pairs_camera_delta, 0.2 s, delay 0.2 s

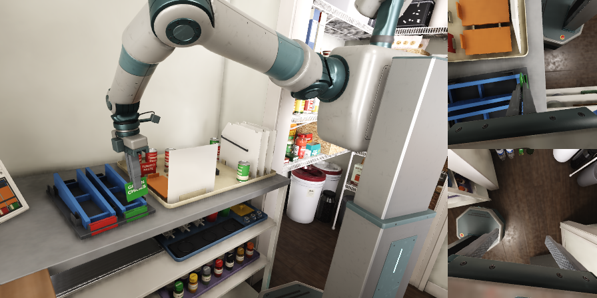R 800 28 1293, -10 95 29, 92 -3 40, 128. L -271 108 779, 0 92 38, 72 27 -64, 4. Base. Camera 467, 10 -95 -29

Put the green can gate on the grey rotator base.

R: position x=+0 y=+0 z=+0 | L: position x=-3 y=+25 z=-11 rotation rx=+0.0 ry=-0.3 rz=-0.1 grip=-3 | base forward=+0 left=+0 turn_left=+0.0
